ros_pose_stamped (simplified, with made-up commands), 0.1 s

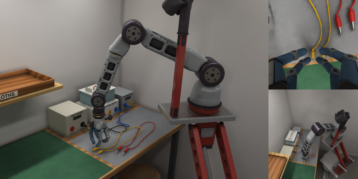R 263 537 48, 0 0 -100, -86 -50 0, 29, tips 18 -23 131, 18 23 131, -18 15 147, -18 -15 147. Base. Camera -1076 689 861, 91 -23 -35, -23 -97 5
pose: {position: {x: 0.2629, y: 0.5366, z: 0.0475}, orientation: {x: -0.867, y: 0.499, z: 0.001, w: 0.002}}
gripper: {position: 0.0295}
thumb: {thumb_x: 0.0184, thumb_y: -0.0227, thumb_z: 0.1306}
index: {index_x: 0.0184, index_y: 0.0228, index_z: 0.1305}
middle: {middle_x: -0.0184, middle_y: 0.0149, middle_z: 0.1468}
ring: {ring_x: -0.0184, ring_y: -0.0150, ring_z: 0.1465}
base: {forward: 0.0000, left: 0.0000, turn_left: 0.000}

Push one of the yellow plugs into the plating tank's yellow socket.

pose: {position: {x: 0.2627, y: 0.5366, z: 0.0218}, orientation: {x: -0.862, y: 0.507, z: 0.000, w: 0.001}}
thumb: {thumb_x: 0.0184, thumb_y: -0.0228, thumb_z: 0.1306}
index: {index_x: 0.0184, index_y: 0.0224, index_z: 0.1302}
middle: {middle_x: -0.0184, middle_y: 0.0149, middle_z: 0.1469}
ring: {ring_x: -0.0184, ring_y: -0.0149, ring_z: 0.1466}
base: {forward: 0.0001, left: -0.0001, turn_left: 0.000}
